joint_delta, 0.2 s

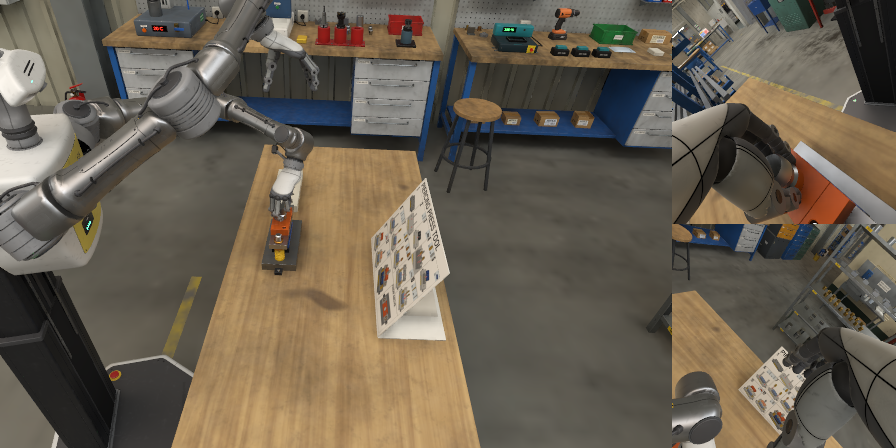R joints 121 22 -68 50 -100 92 -127, 659 129 573, 0 0 -100, 100 0 0, 104, tips 9 -10 133, 25 112 135, 7 113 135, -11 113 131. L joints 73 48 -71 85 122 -76 -81, 624 145 146, 0 -1 -100, 58 81 0, 24, tips 15 -31 134, 26 -71 136, 6 -71 135, -11 -46 60. Torso joints 832. Base. Camera 495 -1002 1031, 20 75 -63, 97 -24 3

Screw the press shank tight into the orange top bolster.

R501499500499500500500500t500500500 L526426494407496336297485t499484495i498511497m500510496 B500500500
